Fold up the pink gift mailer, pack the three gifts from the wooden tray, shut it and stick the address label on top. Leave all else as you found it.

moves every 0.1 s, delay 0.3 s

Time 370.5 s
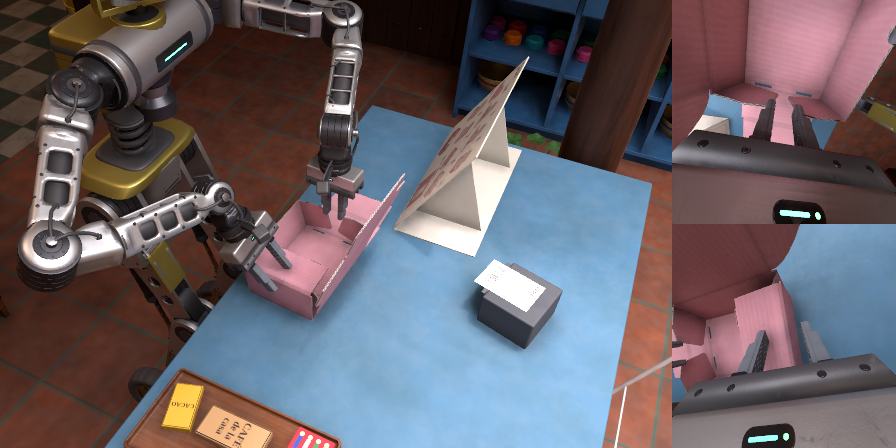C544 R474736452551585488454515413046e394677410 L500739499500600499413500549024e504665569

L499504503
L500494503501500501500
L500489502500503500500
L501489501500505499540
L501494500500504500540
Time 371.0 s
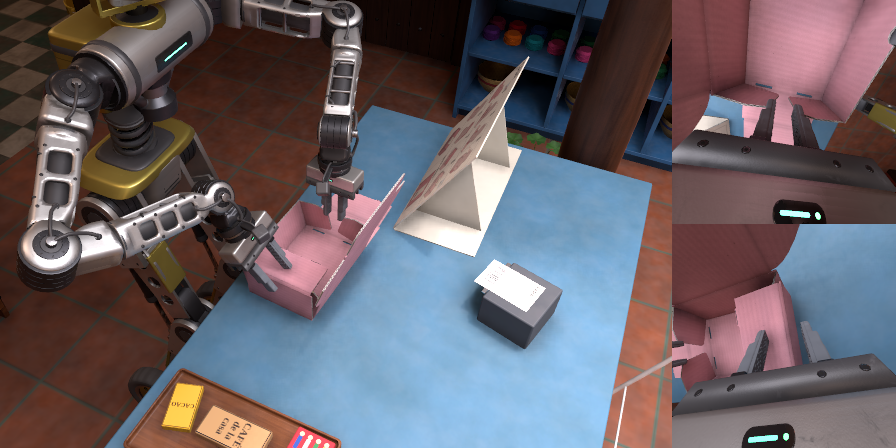C544 R474736452552585488454515413046e394677410 L500739499500600499413501549024e504665569

L501498500500501500540
L501500500500500500514
hold
hold
hold
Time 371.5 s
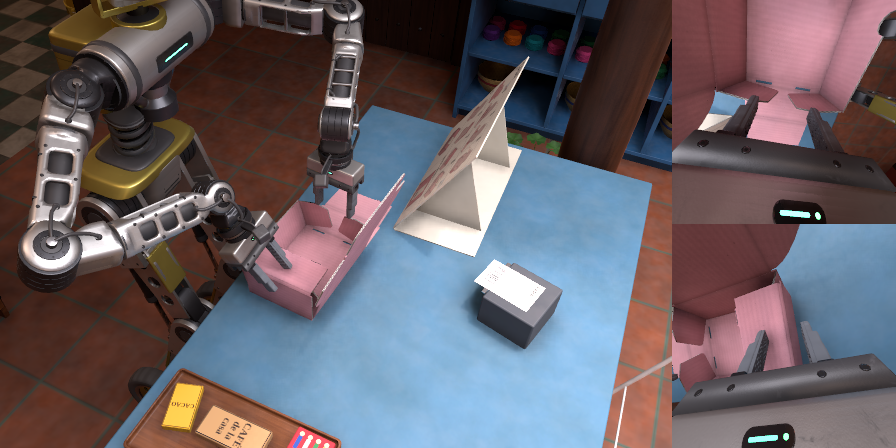C544 R474736452551585488454516413046e394677410 L500735500500600500415500553068e504663571

L500505499
L500509499
L500510500
L500508500500500500497
L500509500500499500500
L499511500500499500488e499503496
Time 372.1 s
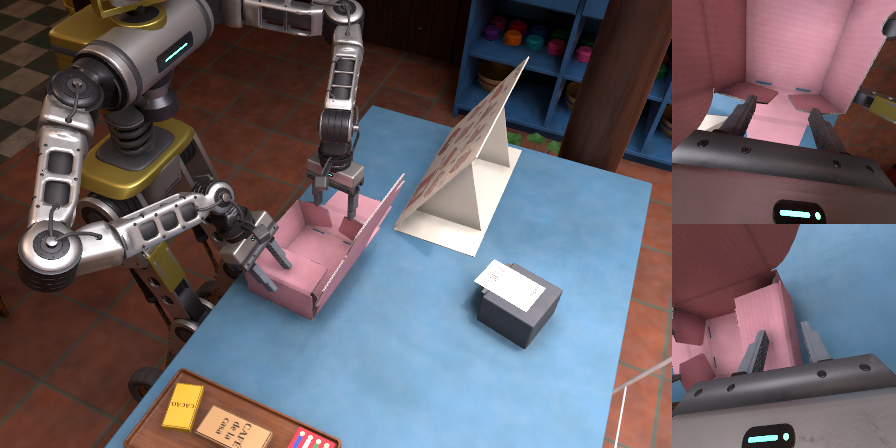C544 R474736452551585488454515413046e394677410 L500737500500600500415500553073e504664570

L499512500501499500500e499503496
L499512500501499501488e499505497
L499513500500498501500e499507498
L499512500500498500489
R499503499500500501500 L499513501501498500500
